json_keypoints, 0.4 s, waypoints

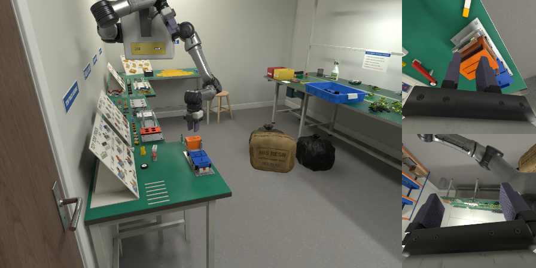R 207 166 647, 16 43 -89, -95 -16 -25, 94. L 448 264 147, -1 -1 -100, 56 83 -1, 28. Base. Camera 1739 260 674, -92 3 -40, 4 100 -1
{"right": {"points": [187.7, 114.6, 753.4, 261.2, 175.3, 660.8, 152.4, 156.7, 632.4]}, "left": {"points": [449.2, 265.1, 267.1, 461.4, 283.8, 146.8, 434.4, 244.2, 147.5]}, "base": [0.0, 0.0, 0.000]}

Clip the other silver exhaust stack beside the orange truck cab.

{"right": {"points": [187.9, 114.8, 753.6, 261.4, 175.3, 660.9, 152.5, 157.1, 632.7]}, "left": {"points": [372.1, 224.4, 244.6, 394.7, 228.8, 124.4, 347.5, 220.5, 124.8]}, "base": [0.4, 0.1, 0.000]}
